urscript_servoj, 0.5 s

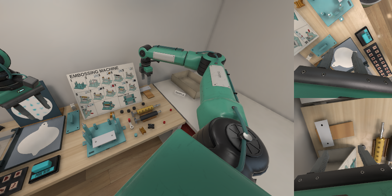R joints 101 66 -101 83 95 -90 -59, 613 -521 150, 0 0 -100, -97 25 0, 76. L joints 108 23 -94 88 -74 93 -89, 605 60 263, 0 0 -100, -44 90 0, 47. Torso joints 591. Base. Camera 117 -60 570, 54 -52 -66, -69 -73 0
servoj([1.7603, 1.1494, -1.7578, 1.4461, 1.6516, -1.5645, -1.0281]) # right
rq_move(80) # right
servoj([1.8805, 0.4041, -1.6386, 1.5438, -1.2896, 1.6302, -1.5483]) # left
rq_move(146) # left
set_torso([0.591])
set_base([0.000, 0.000, 0.0000])

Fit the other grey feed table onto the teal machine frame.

servoj([1.6002, 1.0010, -1.7448, 1.1085, 1.6484, -1.4424, -1.2122]) # right
servoj([1.8813, 0.4051, -1.6380, 1.5460, -1.2887, 1.6306, -1.5466]) # left
set_base([0.000, 0.000, -0.0004])
